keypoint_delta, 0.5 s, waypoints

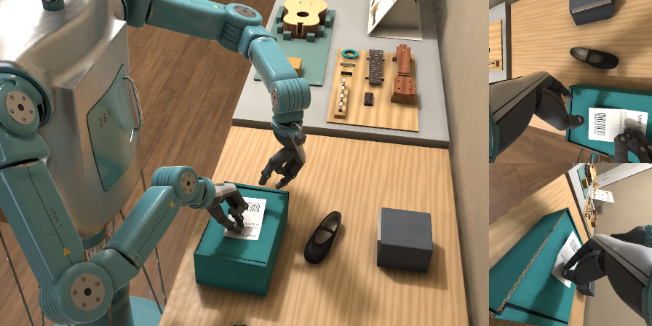R -15 914 934, 45 88 -18, 40 -2 92, 0, tips 15 40 123, 16 54 124, 6 43 73. L 60 879 1040, -55 79 -26, -64 -60 -47, 26, tips 15 -19 124, 15 -76 125, 7 -43 74. Base. Camera 1801, 0 62 78, 100 0 0

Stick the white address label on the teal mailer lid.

R500510498496501498496502498t500497501i500503501m500500499 L557458573455428465494508491t500531498i500470498m500500500 B500500500
